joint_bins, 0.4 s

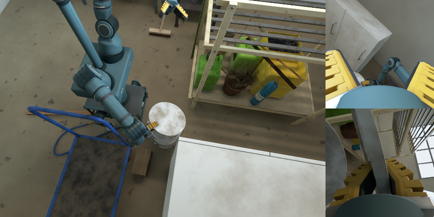R joints 36 83 -22 101 97 98 -105, 419 -248 711, 69 72 0, 0 0 100, 1. L joints 1 -4 0 123 76 58 88, 462 91 1307, 39 -91 -13, -81 -41 43, 87. Torso joints 117. Camera 533 -601 1922, -7 37 -93, 98 17 0

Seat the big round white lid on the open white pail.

132 137 130 116 128 127 130 0 128 128 128 128 128 128 128 254 128
